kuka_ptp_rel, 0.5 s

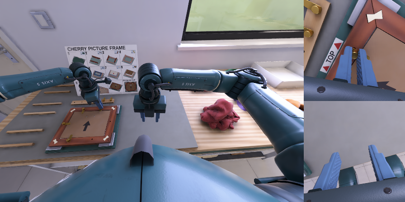R joints 79 19 -81 114 -97 99 100, 343 -15 949, 0 0 -100, -10 -99 0, 46. L joints 88 50 -99 96 -92 80 -28, 480 251 894, 0 0 -100, -96 -27 1, 10. Torso joints 394. Base. Head -4 48. Camera 108 -5 1320, 67 -5 -74, -7 -100 0

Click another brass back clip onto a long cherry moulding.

R: PTP_REL {A1 0.00, A2 -0.03, A3 -0.01, A4 -0.06, A5 0.00, A6 0.00, A7 -0.03}
L: PTP_REL {A1 -0.81, A2 0.01, A3 -0.23, A4 -0.11, A5 -0.91, A6 -1.17, A7 -0.04}
L: GRIP(0.3)
